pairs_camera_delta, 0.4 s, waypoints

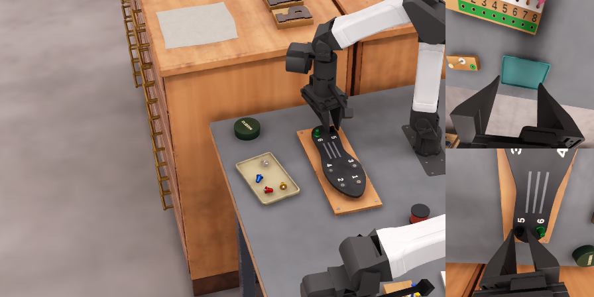R 280 -53 1891, 6 75 66, -89 34 -30, 25. L 275 350 1341, 5 73 69, 20 67 -72, 75. Camera 2048, -6 -75 -66

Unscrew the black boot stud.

R: position x=+0 y=+0 z=-1 rotation rx=+3.0 ry=+37.2 rz=+32.9 | L: position x=+0 y=+0 z=+0
